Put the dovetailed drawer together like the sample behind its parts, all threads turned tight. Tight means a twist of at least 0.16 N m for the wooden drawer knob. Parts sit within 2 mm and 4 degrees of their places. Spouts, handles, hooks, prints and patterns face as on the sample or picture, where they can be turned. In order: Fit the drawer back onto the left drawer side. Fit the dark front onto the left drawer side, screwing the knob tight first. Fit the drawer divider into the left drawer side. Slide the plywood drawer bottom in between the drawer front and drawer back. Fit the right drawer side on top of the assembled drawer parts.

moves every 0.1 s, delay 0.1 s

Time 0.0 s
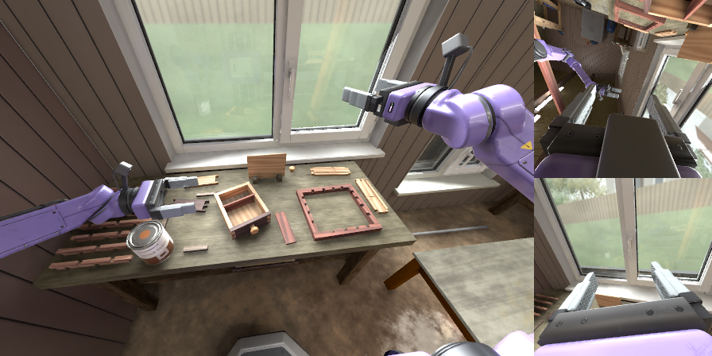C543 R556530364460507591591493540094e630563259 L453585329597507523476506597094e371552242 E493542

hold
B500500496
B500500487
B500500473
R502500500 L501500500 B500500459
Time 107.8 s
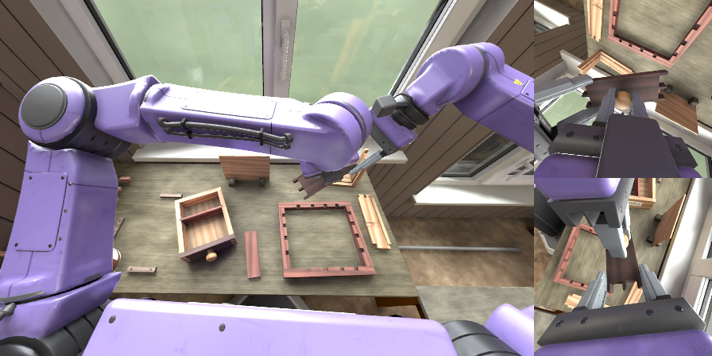C553 R546576322453588500451474583056e624545259 L534579318527586544404530502028e436534302 E503553

hold
hold
hold
hold
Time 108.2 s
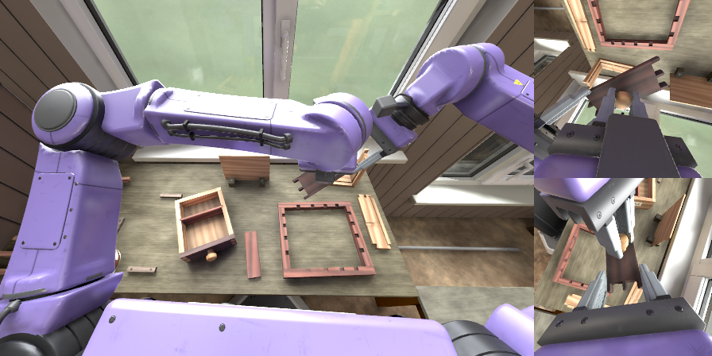C553 R546576323452588500451473583056e624545259 L534579318527586544405518524028e436537303 E503553

L499500500500500500510
L499500500500500500507
L499500500499496498500e500502501
L500500500494480490500
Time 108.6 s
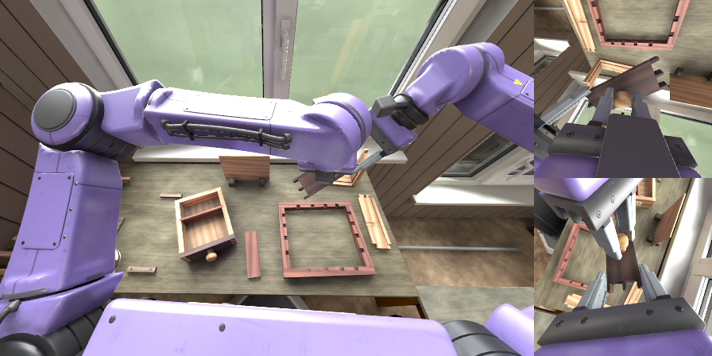C553 R546576323453588500451473583056e624545259 L534579318527586544405518524035e436537303 E503553

L500500499487461480500e500489494
L500499499482446472500
L500499499480439469500e499480488
L500499500480437468500
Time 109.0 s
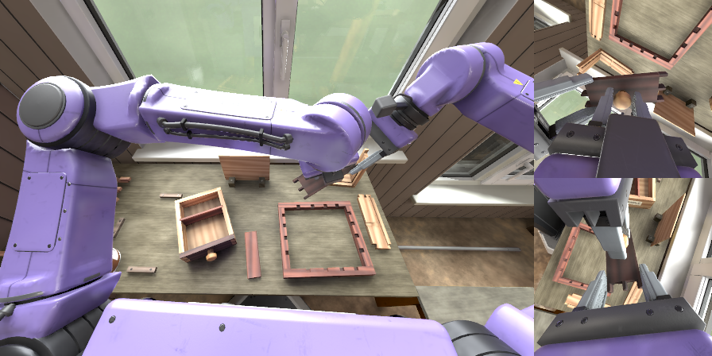C553 R546576323453588500451473583056e624545259 L534579318528586544414542472035e435532301 E503553

L500500500480436468500e501479486
L500500500480436468500
L500500500480436468500e501479485
L499499500479437467500
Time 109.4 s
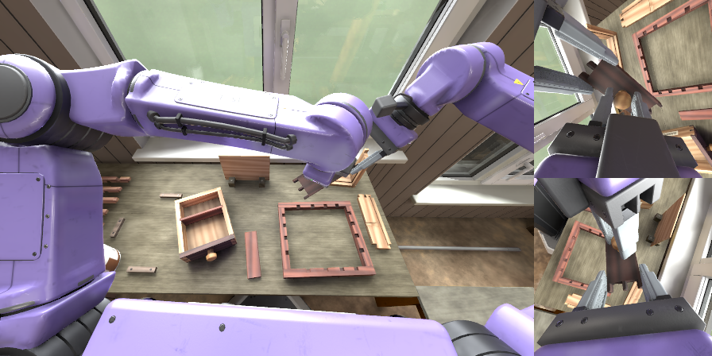C553 R546576323453588500451473583056e624545259 L534579318527586544464552422035e436527297 E503553

L500499500480440469500
L499499500486456477500e501486487
L500500500
hold
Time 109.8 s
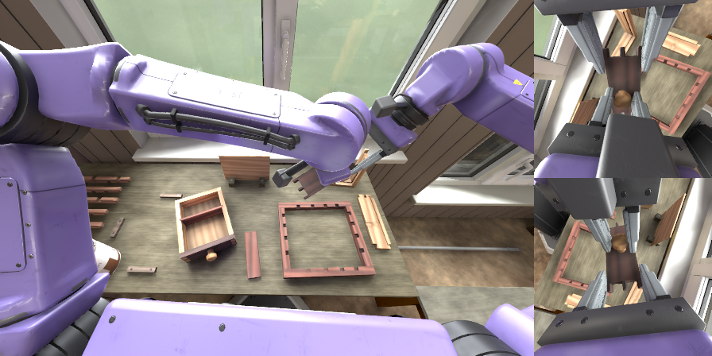C553 R546576323453588500451473583056e624545259 L534579318527586544532535412035e436520292 E503553

L500500500499498499489
hold
hold
L500500500500500500493
L500500500501503502500
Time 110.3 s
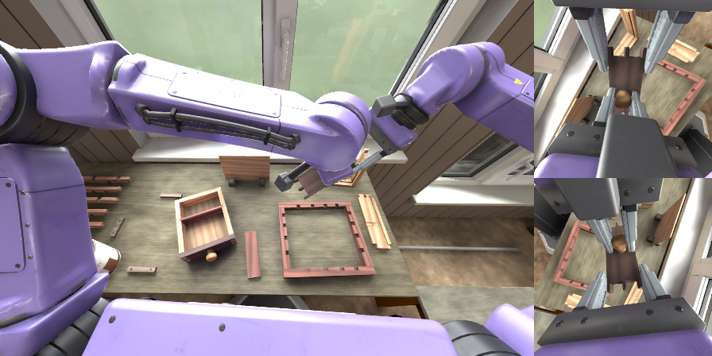C553 R546576322453588500451474583056e624545259 L534579318527586544536533413028e436520291 E503553

L500500500506520510500
L500500500512539520500e498513512
L500500500517555528500
L499500500520561531500e498522518
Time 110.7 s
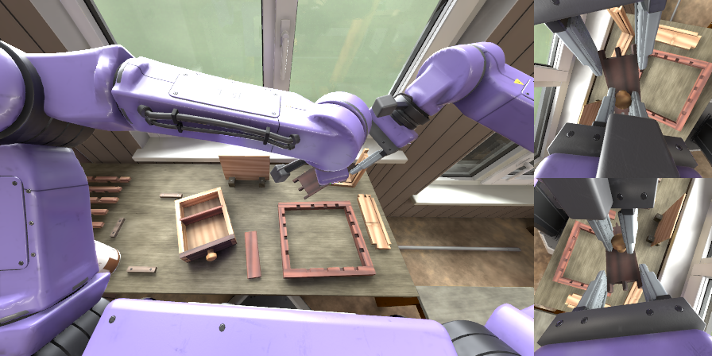C553 R546576323453588500451474583056e624545259 L534579318527586544509543410028e436521293 E503553

L499500500520563532500
L500500500520564533500e499524517
L500500500520564533500
L500500500520564533500e501524515
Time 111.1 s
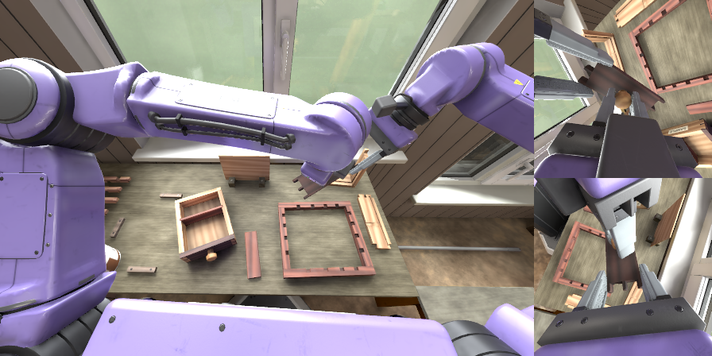C553 R546576323452588500451473583056e625545259 L534579318527586544437550441029e435528298 E503553

L500500499521564533500
L500500499520561531500e502522513
L500500499515545523500
L500500500508526513500
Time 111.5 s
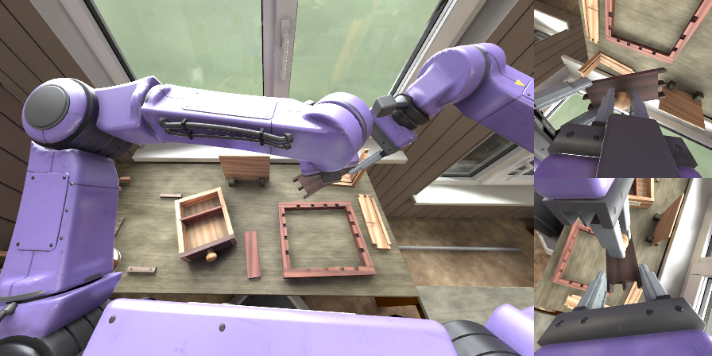C553 R546576323452588501452473583056e625545259 L534579318527586544404526508029e436535302 E503553

hold
hold
L500500500500501501504
hold
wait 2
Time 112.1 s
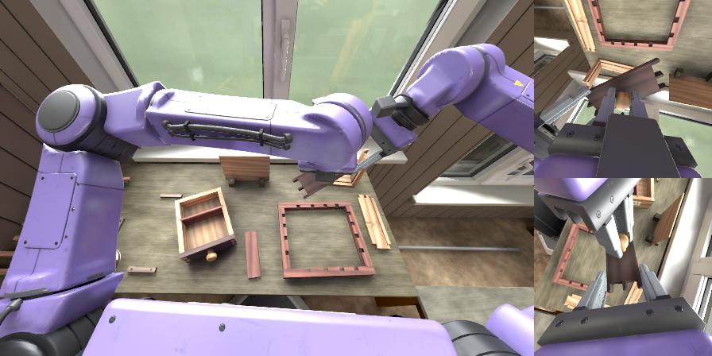C553 R546576323452588501452473583056e625545259 L534579318527586544404518523028e436538304 E503553

L500500500501501500513
hold
hold
hold
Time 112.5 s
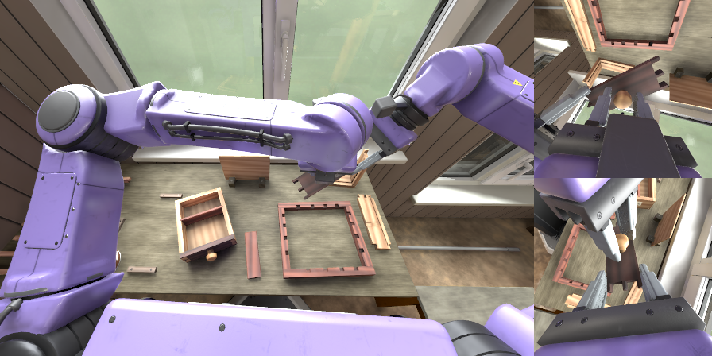C553 R546576322453588500451473583056e624545259 L534579318527586544404518523041e436538304 E503553

L499498499
L498494497
L495487494
L491480490
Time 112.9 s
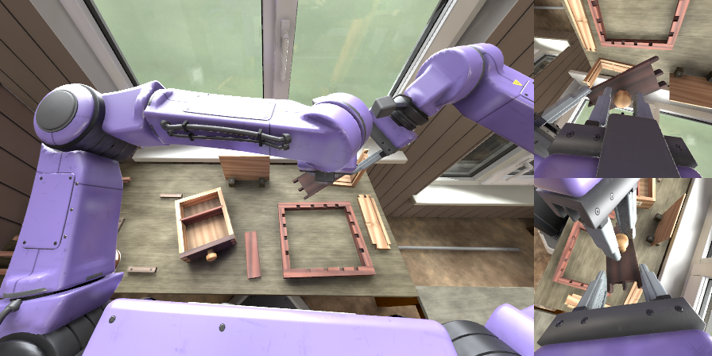C553 R546576323453588500451473583056e624545259 L534579317527585544405518524041e436537303 E503553

R500500501500501499500 L483478491
R499502504500502497500 L474481496e476495494
R498506508500504493500 L463489506e464505497
R496511514500507489500 L452501517e454516499
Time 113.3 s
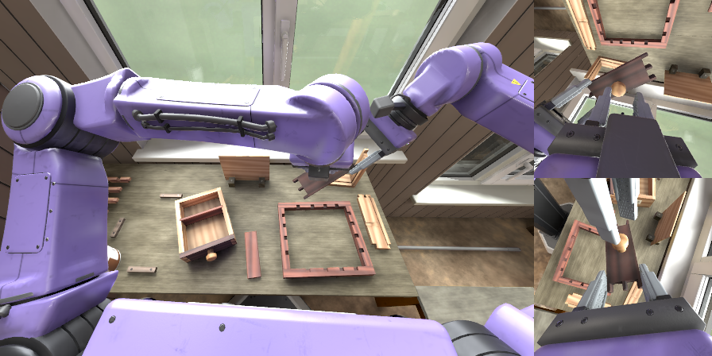C553 R546577324455589501451475584056e623544261 L527572315527585545405518524041e428534301 E503553

R495515520500510485500 L444510526e446524498
R494517523500512481500 L440516531e442530495
R494518525500513479500 L440518531e444532491
R495519526500513478500 L444517529500500501500e449530488
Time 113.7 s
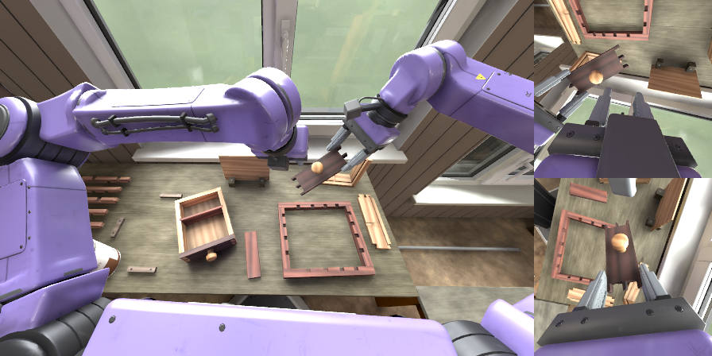C553 R545581329471595504457483588056e619540265 L511575323528585544405519524041e415540301 E503553

R495519526501514478500 L453515524
R495519526501514478500 L465511519
R495518525501514478500 L478507512
R495518525500514479500 L489503506
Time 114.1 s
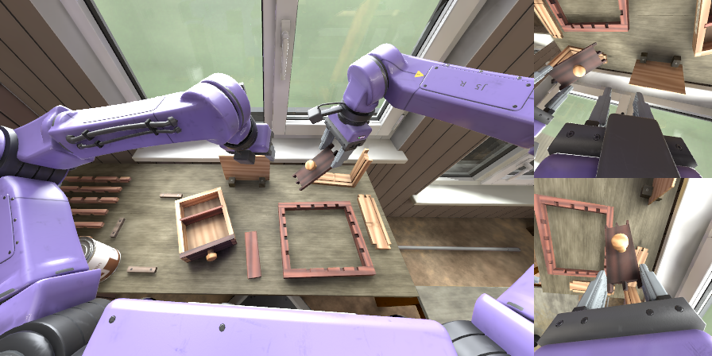C553 R543588339500600507470493595056e604531277 L495580331527585544405518524041e399550296 E503553

R495517525500513479500
R495517525500513479500
R495517525501513478500 L500500500
R494517524501514478500
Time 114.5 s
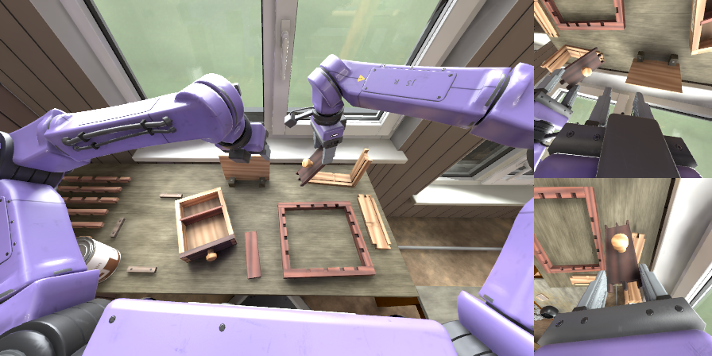C553 R541593346521598506481498598056e591528284 L494580332527586544405518524041e398550295 E503553

R494516524501514478500
R494516524500514478500
R495515523500513479500
R495514521500512480500
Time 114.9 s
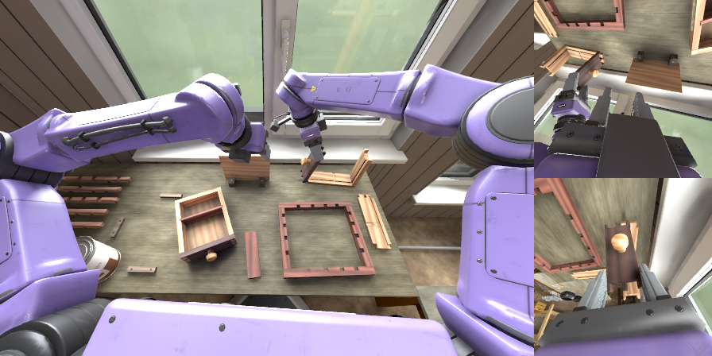C553 R540599354545589500498501600056e571529292 L494580332527586544404518524041e398550296 E503553

R495511517501510483500
R496508513501507488500
R497504508501504492500
hold
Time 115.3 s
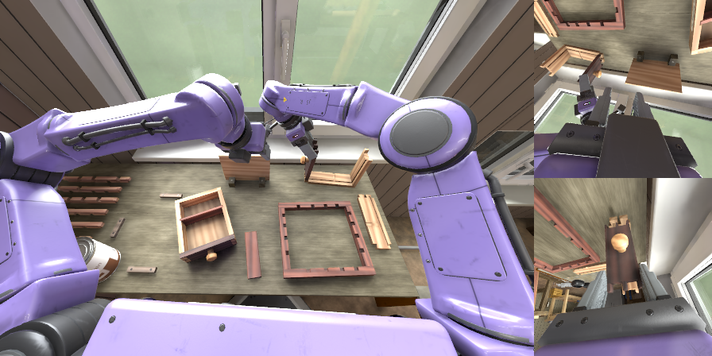C553 R538603360561579494509500600056e552538297 L494580332527586544404518524041e398550295 E503553

hold
R500500500
R500500500
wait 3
R500502500
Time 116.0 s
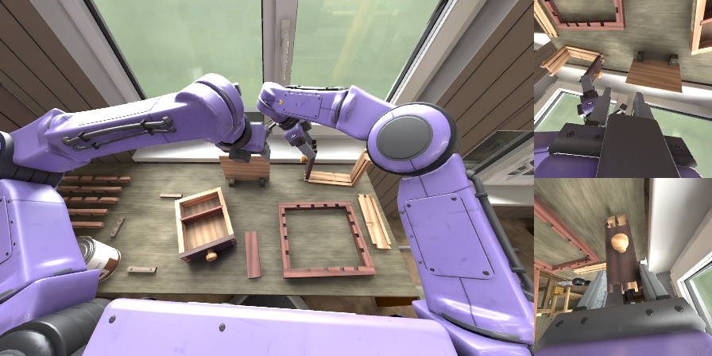C553 R538603360562578494510500600056e550539297 L494580332527586544405518524041e398550295 E503553

R500504500500501500500
R500507500
R500509500
R500510500
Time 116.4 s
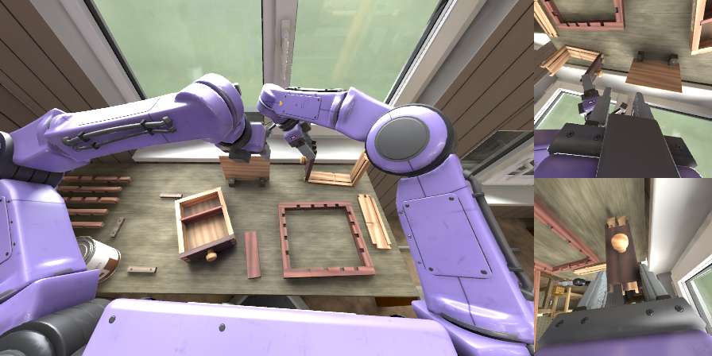C553 R538604360562578494510500599056e550539297 L494580332527586544404518524041e398550295 E503553

R501511500
R501511500
R501510500
R501511500500500501500
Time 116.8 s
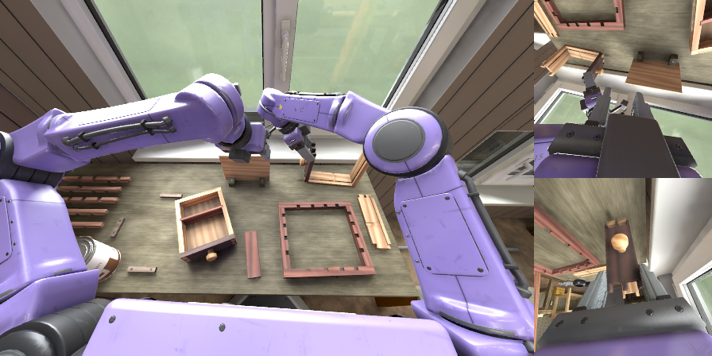C553 R538607361562578494511499599056e551541298 L494580332527585544405518524041e398550296 E503553

R501512501
hold
hold
hold
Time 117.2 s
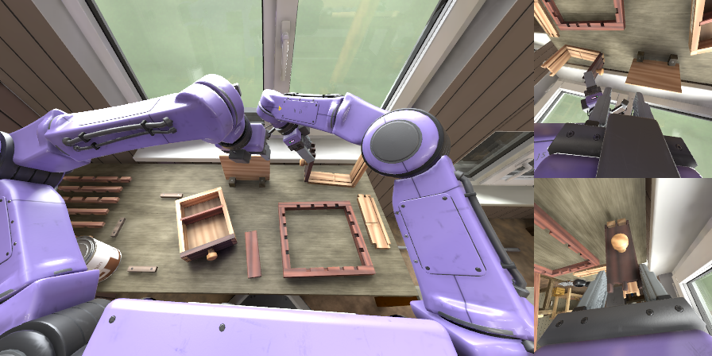C553 R538607361563578494511499599056e550542299 L494580332527585544405518524041e398550296 E503553

R502513501
R502514501
R503516501499500503500
R503516502
R503517502499500504500
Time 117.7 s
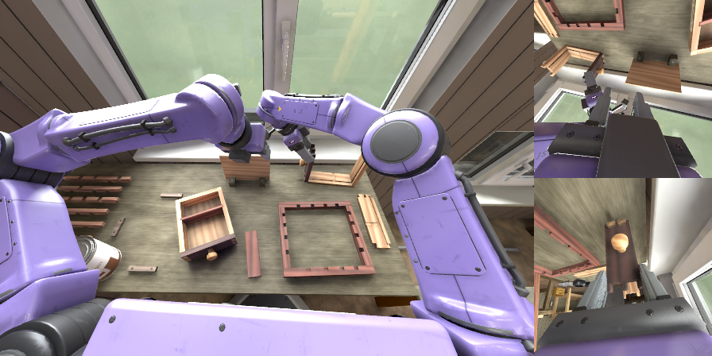C553 R538608361563578494511498599056e550542299 L494580332527585545405518524041e398550297 E503553

R503517502
hold
hold
hold
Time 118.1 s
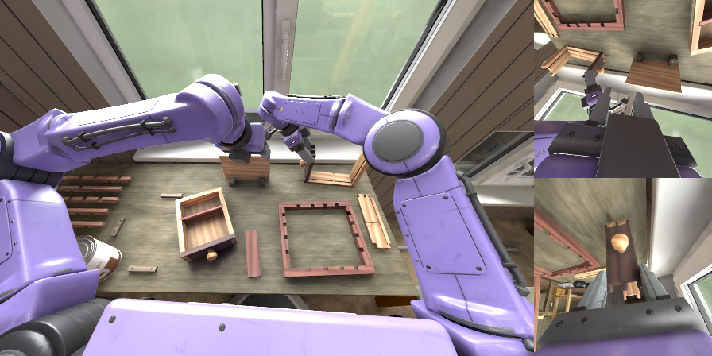C553 R538609361562578494511499599056e551542300 L494580332527585545405518524041e398550297 E503553

R502515501
R502516501499500503500
R502517501
R502517501499500504500
R502517501
R502516501
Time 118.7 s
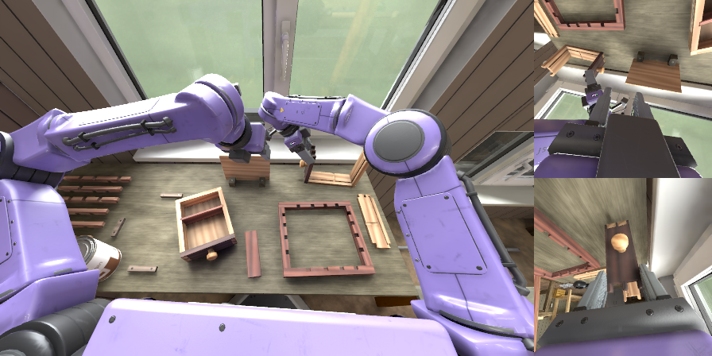C553 R539610361561579494511499599056e552542300 L494580332527585545405518524041e398550297 E503553

hold
R501514502
R501512502499499502500
R500509502499499501500
R499506501
R499504501499500500500
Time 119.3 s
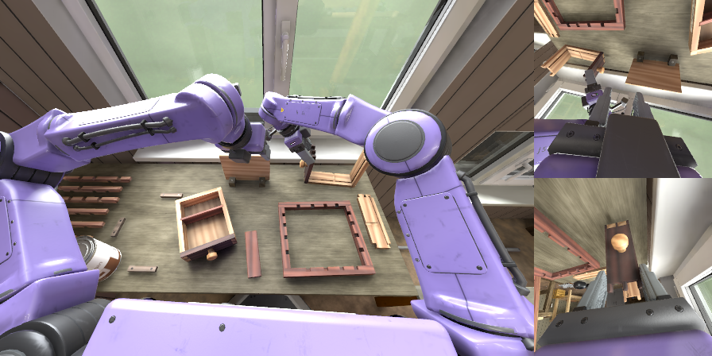C553 R539610361561579494511499599056e552543300 L494580332527585544405518524041e398550296 E503553

R499502501499500500500
hold
R500501501
hold
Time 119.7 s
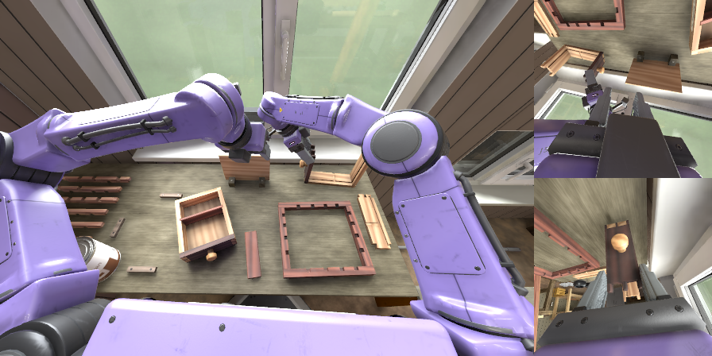C553 R538610360562578493511500599056e551542299 L494580332527586544405518524041e398550296 E503553

R500501500500500500500
hold
hold
R500501500500500500512
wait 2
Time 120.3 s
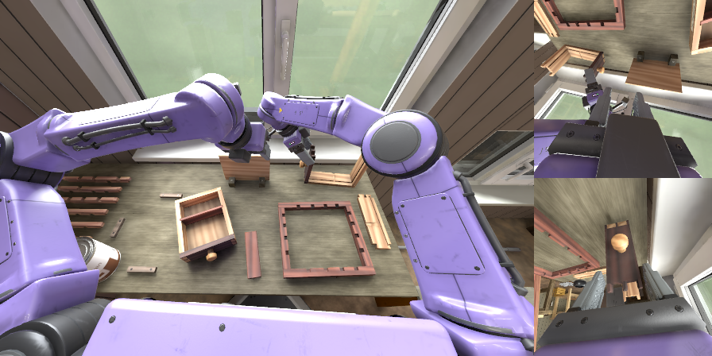C553 R538610360562578493511500599068e551543299 L494580332527586544405518524041e398550296 E503553

hold
R499499500 L500501499499500500506
R497497500 L499504497498500501500
R494493501 L498510493495499501500
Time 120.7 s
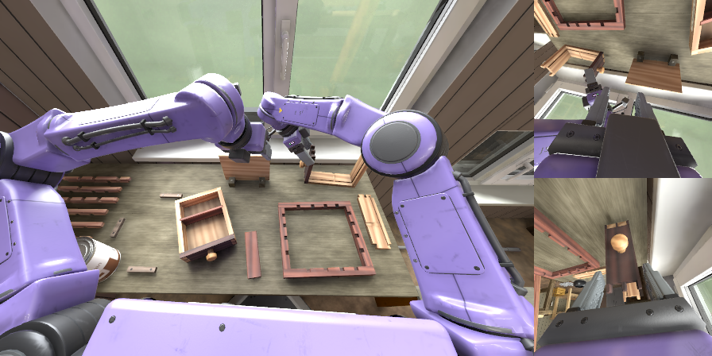C553 R538610360562578493511500599068e550543299 L494580331527586543404518524047e398550296 E503553

R490485501 L497519487491497502500
R489478502 L496527480486496503500
R494472501 L496535474482495504500e503505504
R504469501500499500500 L495541469479494505500e504507505
